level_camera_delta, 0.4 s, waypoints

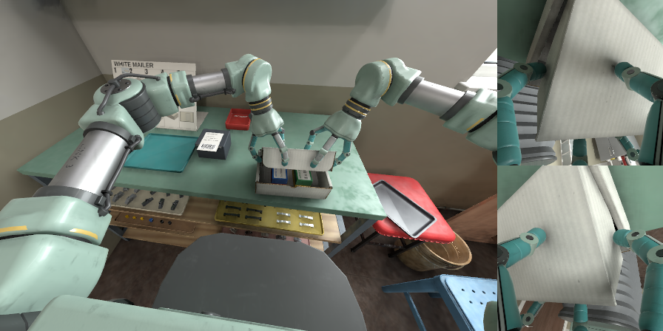R 219 362 378, -35 93 -13, 39 1 -92, 89, tips 0 -53 147, 44 27 147, -45 27 146. L 84 362 391, 31 93 -20, 56 -1 83, 90, tips 0 54 147, 45 -26 147, -45 -27 147. Base. Head 7 46. Camera 489, 0 72 69, 100 0 0

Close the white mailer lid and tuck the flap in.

R507517483524514470499t500500500i502500500m501499500 L491517485529486525495t500499500i497501500m503502500 B500500500
